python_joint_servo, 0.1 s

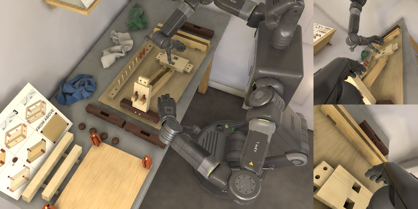R joints 104 18 -128 81 105 -98 156, 455 -202 78, -20 6 -98, -26 -97 0, 89, tips 15 -5 125, 21 99 126, 4 99 125, -13 99 122, -28 99 105. L joints 49 83 -52 116 135 -45 -72, 390 234 192, 24 -38 -89, -17 89 -42, 92, tips 15 7 124, 21 -100 125, 5 -100 125, -12 -101 122, -27 -99 105. Torso joints 289. Base. Camera 245 868 1223, 16 -53 -83, -97 -25 -3
right.servo_j([1.819, 0.320, -2.227, 1.415, 1.832, -1.702, 2.715])
right.gripper.move(0.089)
right.move_thumb(0.015, -0.005, 0.125)
right.move_index(0.021, 0.099, 0.126)
right.move_middle(0.004, 0.099, 0.125)
right.move_ring(-0.013, 0.099, 0.122)
right.move_little(-0.028, 0.099, 0.105)
left.servo_j([0.862, 1.444, -0.906, 2.032, 2.360, -0.781, -1.253])
left.gripper.move(0.092)
left.move_thumb(0.015, 0.007, 0.124)
left.move_index(0.021, -0.100, 0.125)
left.move_middle(0.005, -0.100, 0.125)
left.move_ring(-0.012, -0.101, 0.122)
left.move_little(-0.027, -0.099, 0.105)
torso.move(0.289)
base.move(0.000, 0.000, 0.000)

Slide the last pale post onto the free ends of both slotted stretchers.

right.servo_j([1.811, 0.317, -2.228, 1.407, 1.827, -1.698, 2.711])
right.move_ring(-0.013, 0.100, 0.122)
left.move_little(-0.028, -0.101, 0.104)
